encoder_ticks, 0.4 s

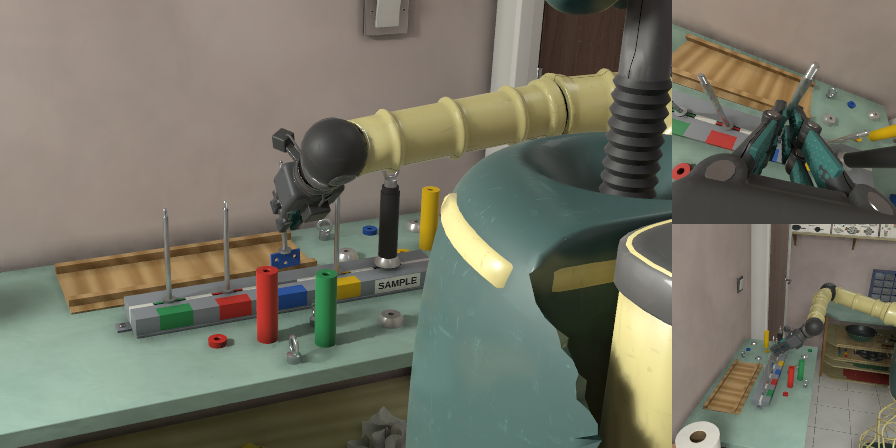R joints 98 30 83 119 45 85 90, 760 26 156, 76 0 -65, 4 -100 4, 7. Torso joints 544. Base. Camera -543 507 709, 85 -37 -38, -39 -92 2
3158,2389,2998,3401,2557,3018,3072,7,544,0,0,2048

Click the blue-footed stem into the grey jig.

3135,2388,2995,3403,2530,3020,3112,0,546,0,0,2048
